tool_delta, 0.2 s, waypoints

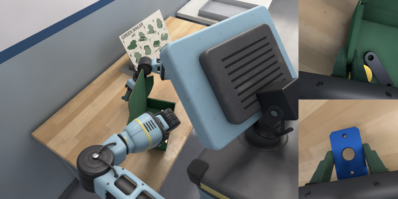R -103 763 687, -39 91 -13, 63 37 69, 54. L 0 784 431, -33 94 9, 25 0 97, 9. Base. Camera 834, 0 75 66, 100 0 0

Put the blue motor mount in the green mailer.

R499500501501499500490 L523493508496500511491 B500500500
